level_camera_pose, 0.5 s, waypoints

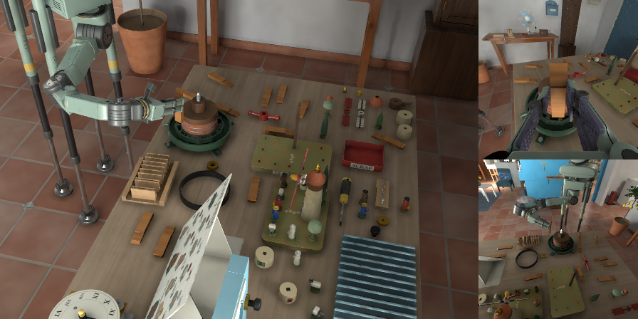R -196 1045 1461, 59 36 73, 79 -5 -61, 27. Base. Camera 1251, 1 66 75, 100 -2 0
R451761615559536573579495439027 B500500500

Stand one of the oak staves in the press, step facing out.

R451778617566526571573500432017
